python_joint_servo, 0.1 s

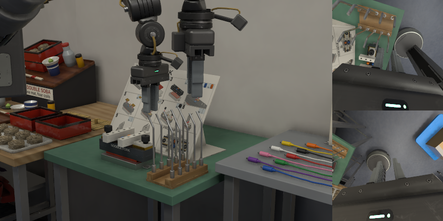R joints 137 53 -130 117 -78 24 -23, 440 -402 351, 0 0 -100, -17 -99 0, 28. L joints 105 0 -112 97 -67 13 -53, 477 8 218, 0 0 -100, -86 -50 0, 20. Torso joints 830. Base. Camera 65 -1295 549, 32 92 -24, 94 -33 0
right.servo_j([2.399, 0.927, -2.276, 2.047, -1.359, 0.414, -0.406])
right.gripper.move(0.028)
left.servo_j([1.839, -0.007, -1.947, 1.696, -1.162, 0.221, -0.917])
left.gripper.move(0.020)
torso.move(0.830)
base.move(0.000, 0.000, 0.000)

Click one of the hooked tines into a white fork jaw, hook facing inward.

right.servo_j([2.398, 0.926, -2.276, 2.046, -1.359, 0.414, -0.406])
left.servo_j([1.805, -0.014, -1.965, 1.689, -1.149, 0.190, -0.919])
